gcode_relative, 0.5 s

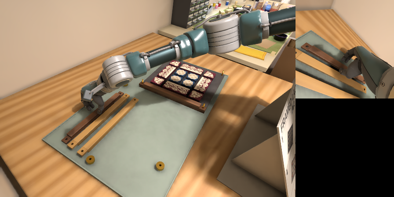R 734 0 39, 3 -1 -100, 98 -21 3, 25, tips 15 27 124, 24 67 126, 7 67 125, -10 40 66, -22 39 60. Base. Camera 407 396 522, 23 -71 -66, -94 -34 3

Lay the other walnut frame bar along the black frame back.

G91 G1 X3.4 Y-0.9 Z-5.6 A0.0 B0.0 C0.0 S25.6
